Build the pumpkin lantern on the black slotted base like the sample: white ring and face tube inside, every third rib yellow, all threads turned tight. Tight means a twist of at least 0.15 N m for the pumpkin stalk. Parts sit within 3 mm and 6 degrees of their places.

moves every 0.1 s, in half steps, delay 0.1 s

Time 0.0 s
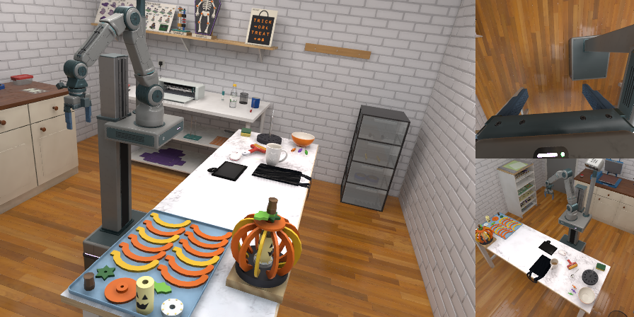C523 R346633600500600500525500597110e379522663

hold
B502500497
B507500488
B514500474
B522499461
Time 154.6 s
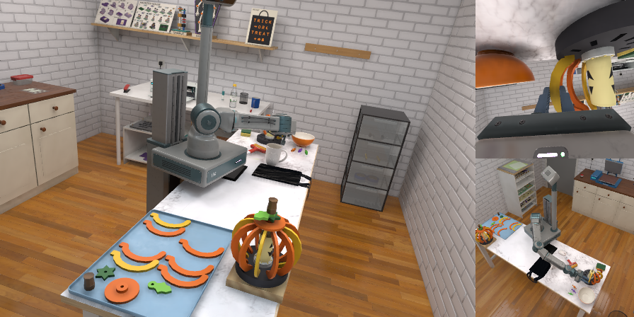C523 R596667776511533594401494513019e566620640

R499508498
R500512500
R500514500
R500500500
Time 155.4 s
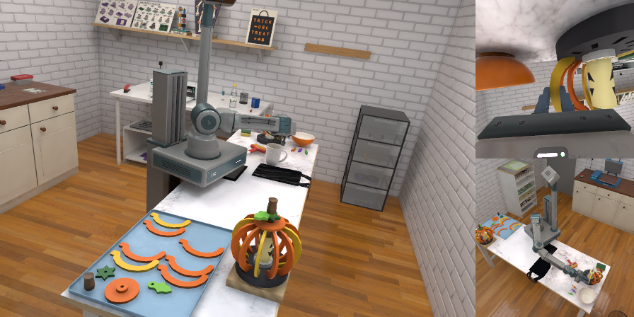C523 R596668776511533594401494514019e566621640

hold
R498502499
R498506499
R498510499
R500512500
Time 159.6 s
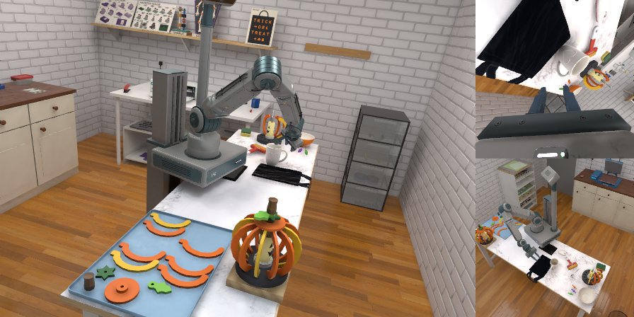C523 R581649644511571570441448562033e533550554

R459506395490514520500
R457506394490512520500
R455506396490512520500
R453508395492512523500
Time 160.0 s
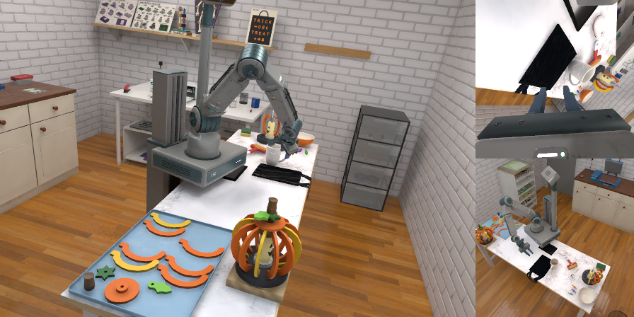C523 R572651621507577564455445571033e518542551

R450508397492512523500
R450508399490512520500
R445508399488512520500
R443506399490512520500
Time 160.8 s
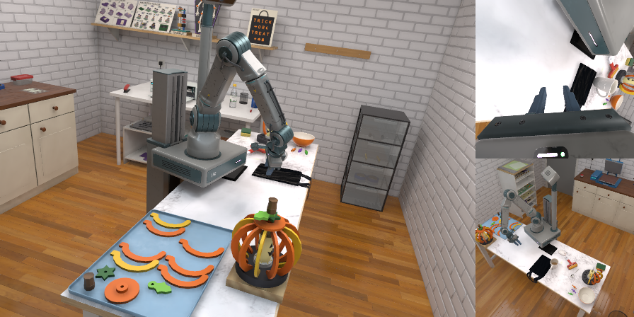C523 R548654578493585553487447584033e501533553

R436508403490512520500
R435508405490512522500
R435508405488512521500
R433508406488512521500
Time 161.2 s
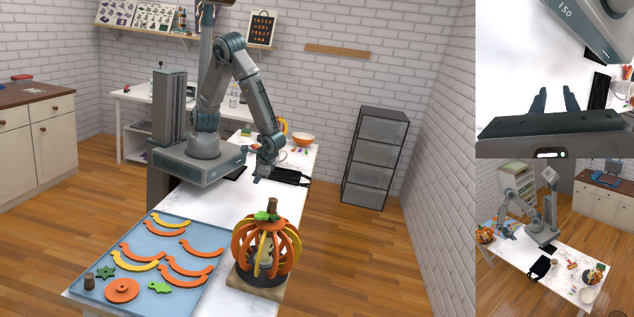C523 R534656557485587548503452588033e497533552

R431508406490512520500
R431508406490512520500
R431508406490512522500
R430508408490510522500
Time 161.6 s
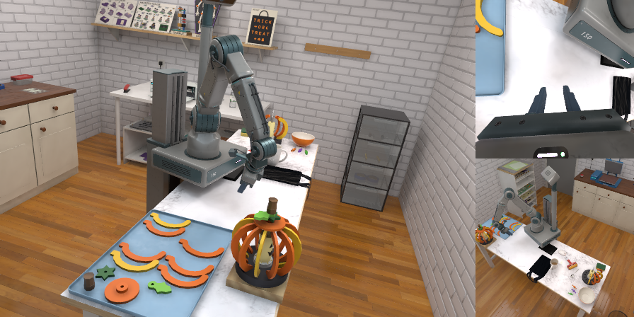C523 R519657537477587543518460590033e495535549

R430508408490510520500
R430508408490512520500
R430510408490512522500
R432510408490512522500
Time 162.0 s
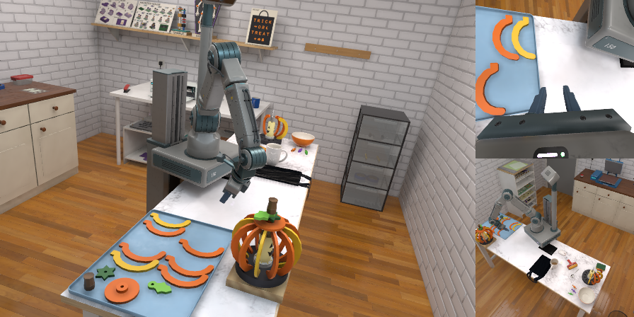C523 R504659517467586540532470590033e494539542

R432512408490512520500
R432512408490512520500
R437514407490512522500
R439518406490512520500
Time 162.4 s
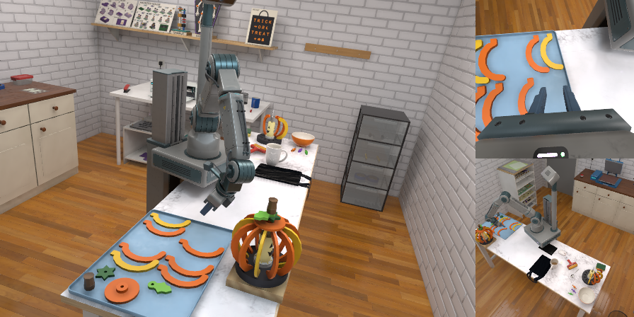C523 R490661497458582538544482588033e494548534

R444522405491510518500
R448526404491510516500e493572450
R458534405492508514500
R469544404492506512500
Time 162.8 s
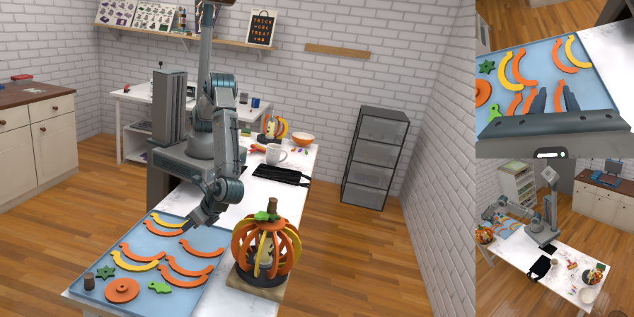C523 R478666476451579537553494585033e494562523

R482552410495504509500
R497560422496502505500
R506560443
R506552471
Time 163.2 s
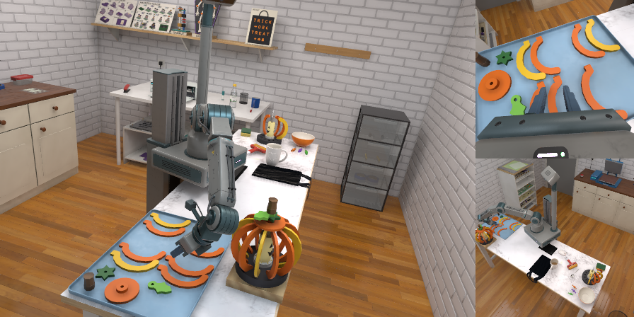C523 R475678458447577536556499583033e494585513

R505538491
R502520499
hold
hold
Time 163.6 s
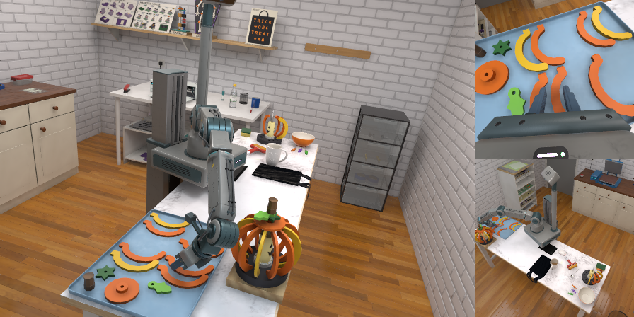C523 R476685456447577536556500583033e494595511

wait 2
R500500500
R500504500499500502500
R500508500
R500510500
R498510499500502500500
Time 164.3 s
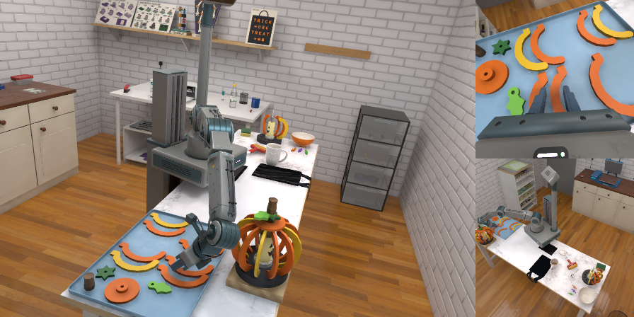C523 R476685456447577535556500583033e495596510

R498510499
R500510500
R502510501
R500510500
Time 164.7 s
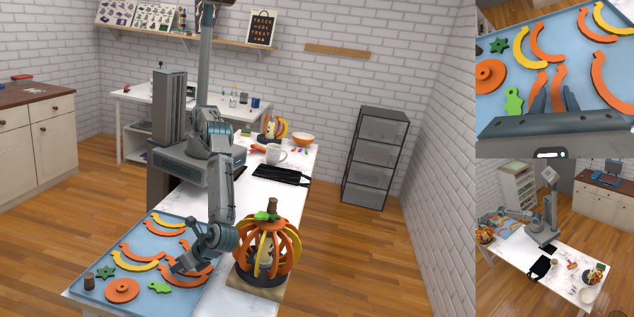C523 R475688456447577536556500583033e495598510

R500510500
R500508500
R500500500
hold
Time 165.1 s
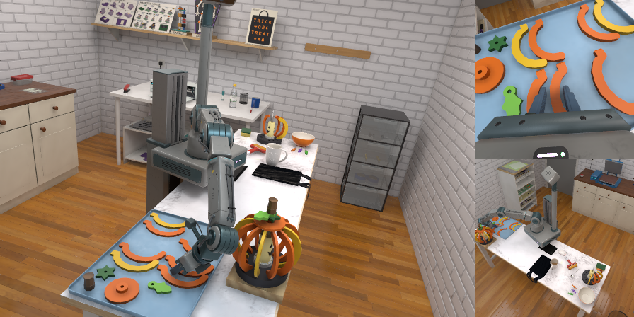C523 R476689456447577536556500583033e495600510

hold
hold
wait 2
R499500502500500500467
hold
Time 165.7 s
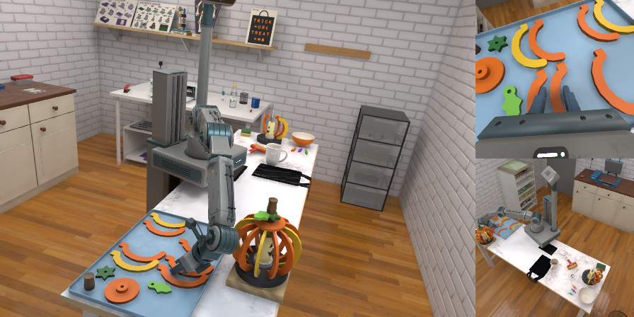C523 R476689456447577536556500583033e495599510

hold
hold
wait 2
R500476500
R498450506
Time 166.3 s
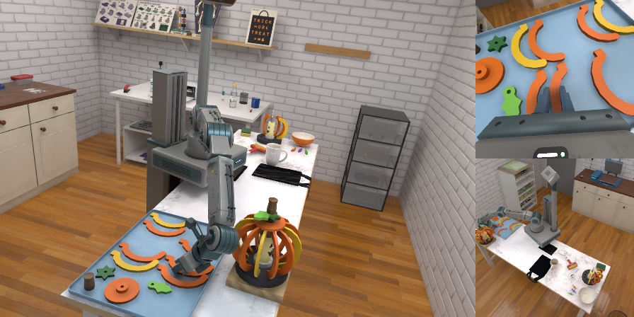C523 R475689456447577536556500583019e495599510

R497432526
R499428549501498498500
R507430571502496494500
R520436585504496493500
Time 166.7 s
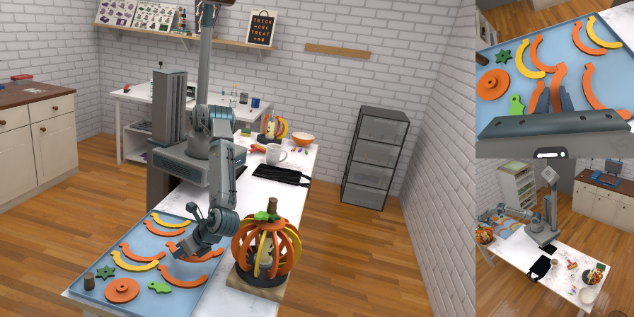C523 R475676461447577535556500583019e495582514

R534446593505496491500
R546456594506494487500
R554464594506492485500
R559470593506492485500
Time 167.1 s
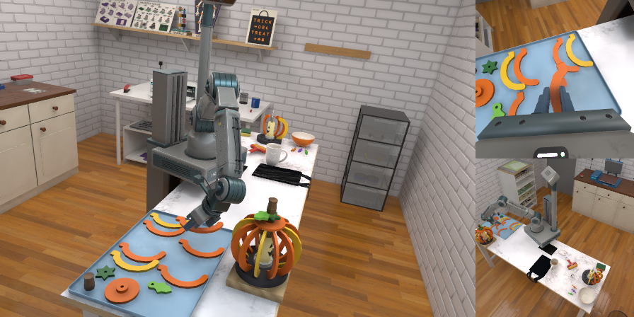C523 R481664481451580535552494585019e496559525

R565474593507490483500
R568476592505490481500
R570478592505490481500e495450548
R570480590507490483500
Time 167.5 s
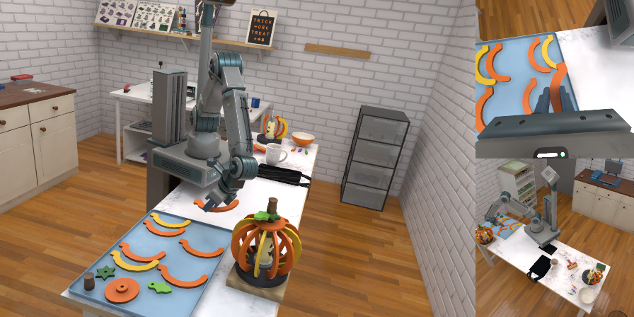C523 R494658501458584535544485588019e496545537

R570482590507490483500
R572484591507490483500
R572484591507490481500
R570482590507490481500
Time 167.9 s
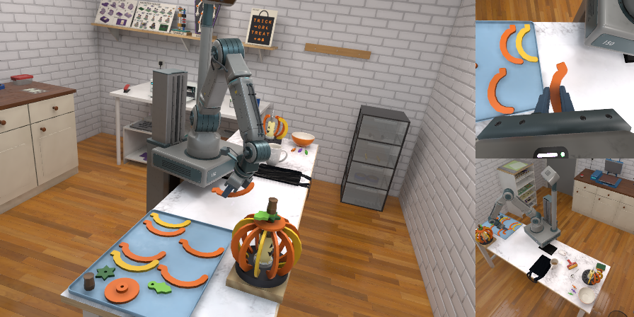C523 R509654521466587536535477591019e497536548

R570482590505492483500
R572484591505492483500
R571484593507490483500
R570484592507490481500
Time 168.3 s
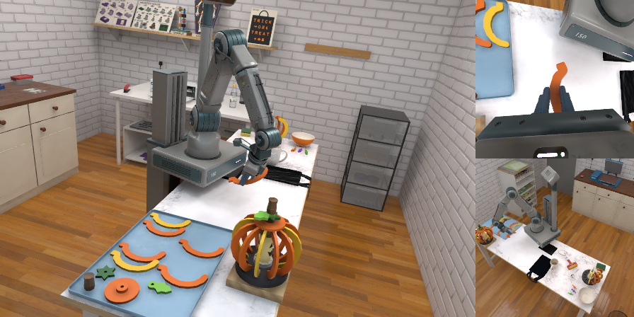C523 R524650541475589537525469592019e498529558

R568484592507490481500
R567484594505490483500
R567484596505490483500
R567484596507490481500
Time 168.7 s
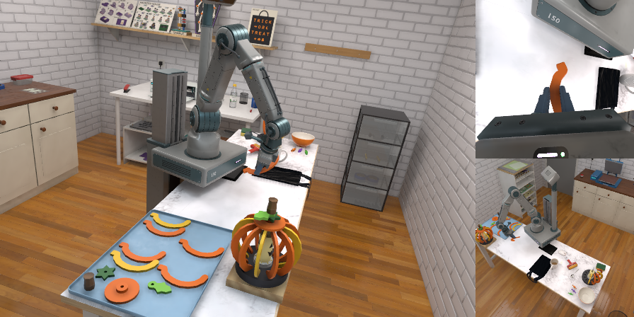C523 R538647561483591539513463592019e499525567

R564484597507490481500
R562486598507490483500e505494520
R559486600507490483500
R557486599507490481500
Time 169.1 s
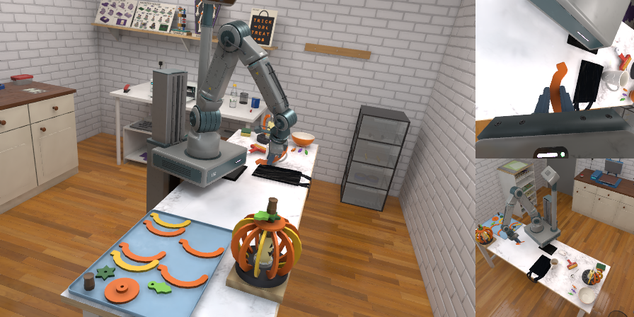C523 R551644583491590542501458591019e501523573

R555486601505490481500
R554488604505490481500
R551488608507490481500
R547488607507490483500
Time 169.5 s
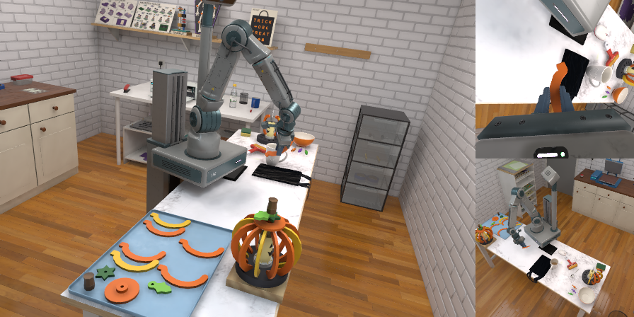C523 R562641605500589545488455589019e504523577

R544490608507492483500
R542492609507492481500
R537492610507490481500
R535494612505490483500
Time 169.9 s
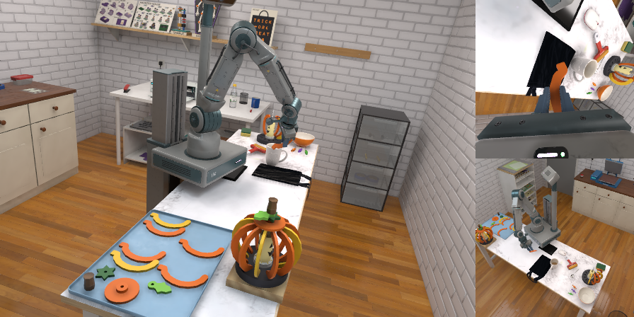C523 R571639628507587549477454585019e510524580

R533496613505490483500
R533498613507490481500
R529500612507490481500
R529502612507490483500
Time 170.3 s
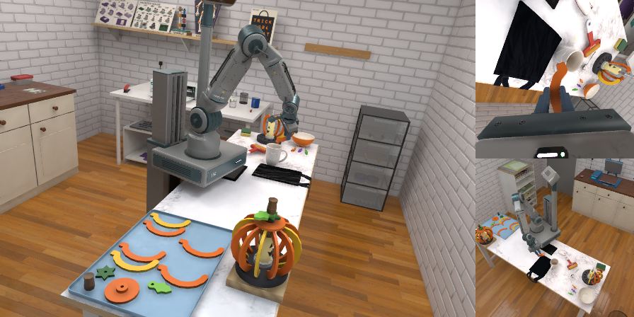C523 R578638653514583553464454581019e519527584

R526504615505490483500
R524508615505490481500
R520510614507490481500
R518514613507490483500
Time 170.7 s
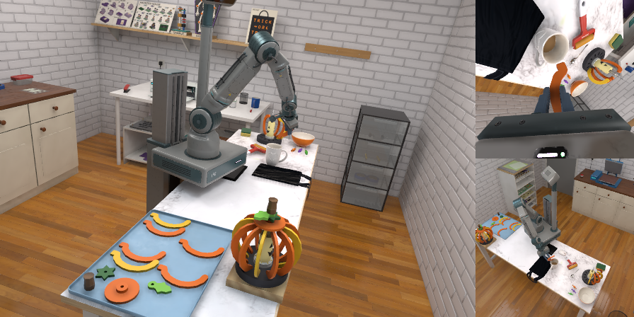C523 R583639677520579558452456576019e531532593

R518518613505492483500
R518520613505492481500
R516522613507490481500
R515526610507490483500
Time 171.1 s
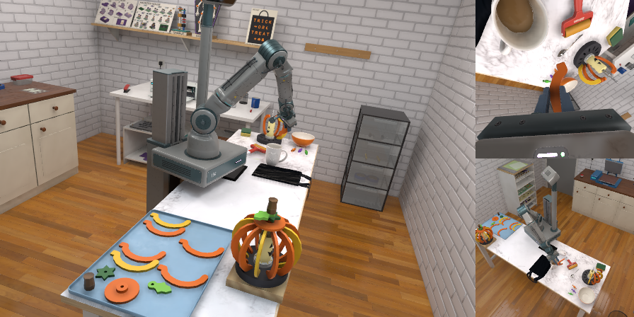C523 R586643702525574563441460571019e542540607

R515530610505490483500
R513532610505490483500
R513536608505492483500
R511538607504492485500
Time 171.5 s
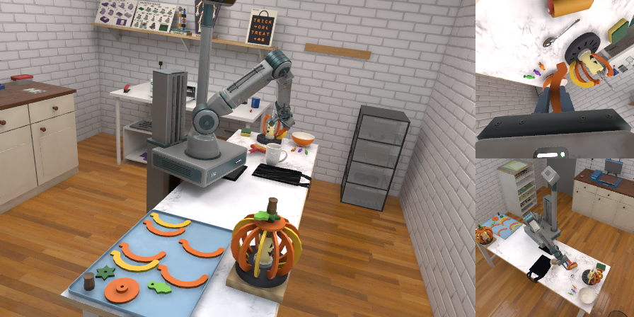C523 R588649726529567568432465564019e550551623

R509540608504494487500
R511540607503496490500
R509542600502496492500
R507544591
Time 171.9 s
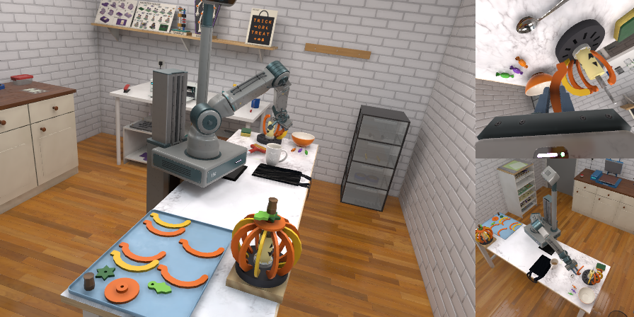C523 R589657749531563571426470560019e552564642

R504542568
R498536543501500498500
R499522518
hold
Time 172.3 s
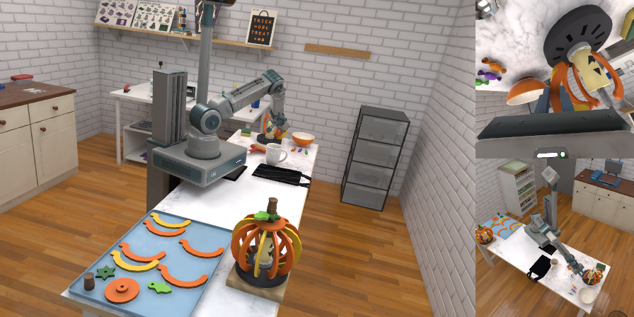C523 R589666765532562572424471558019e549575656

hold
hold
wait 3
R501502498
R501506496
